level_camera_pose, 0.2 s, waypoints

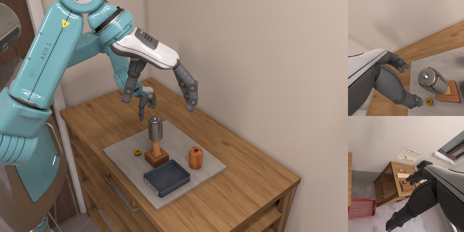R -31 331 516, 0 100 0, 99 0 -12, 96, tips 15 -12 123, 21 106 124, 4 106 125. L -111 746 1078, 0 100 0, -35 0 -94, 76, tips 15 -1 124, 24 -92 126, 6 -92 125. Base. Camera 1005, 0 58 81, 100 1 0
R492583379500600500599500488096t500500500i500500500m500500500 L472687519500600500465500406076t500500500i500500500m500500500 B500500500

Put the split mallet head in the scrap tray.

L480685516500600500465500406076 B499500500
